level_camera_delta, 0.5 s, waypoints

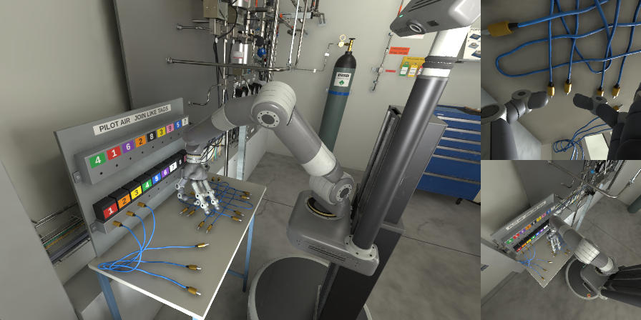R -177 577 733, -6 95 -30, 82 -13 -56, 38, tips 0 -32 158, 30 124 158, 0 29 160, -30 124 158. Camera 1353, 3 45 89, 100 -6 0

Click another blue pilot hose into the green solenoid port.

R496507502500499501495t500505500i500501499m500496500r500501499
